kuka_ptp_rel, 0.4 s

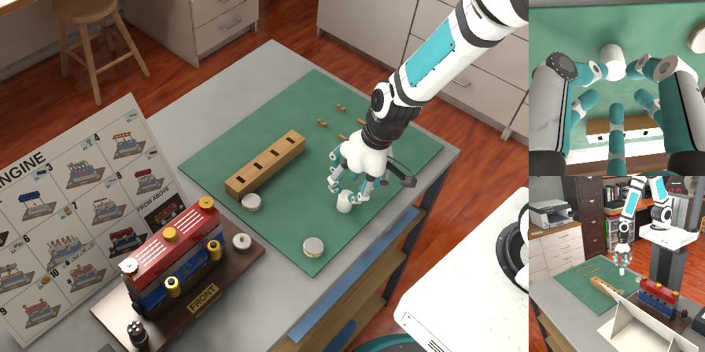R joints 4 17 140 27 17 -70, 430 9 89, 14 12 -98, 74 64 19, 42, tips 0 -28 146, 27 -9 147, 17 23 147, -17 23 146, -28 -9 146. Torso joints 757. Base. Camera 43 588 951, 47 -41 -78, -65 -76 1

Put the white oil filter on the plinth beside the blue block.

PTP_REL {A1 0.06, A2 6.25, A3 -0.95, A4 11.67, A5 -4.39, A6 -12.10}
GRIP(41.7)
